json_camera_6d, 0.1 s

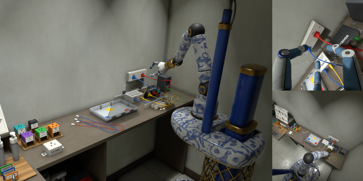R 131 -141 1875, -63 26 73, 33 94 -5, 58, tips 0 -38 147, 32 18 147, -32 18 147. Base. Camera 1556, 5 -93 -36
{"arm": {"position": [0.131, -0.141, 1.875], "rotation": [0.702, -0.212, 0.680, 0.334, 0.941, -0.052], "gripper": 0.058, "thumb": [0.000, -0.038, 0.147], "index": [0.032, 0.018, 0.147], "middle": [-0.032, 0.018, 0.147]}, "base": [0.000, 0.000, 0.000]}

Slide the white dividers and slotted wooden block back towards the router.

{"arm": {"position": [0.144, -0.129, 1.846], "rotation": [0.703, -0.212, 0.679, 0.384, 0.917, -0.111], "gripper": 0.091, "thumb": [0.000, -0.056, 0.147], "index": [0.049, 0.028, 0.147], "middle": [-0.049, 0.028, 0.147]}, "base": [0.000, 0.000, 0.000]}
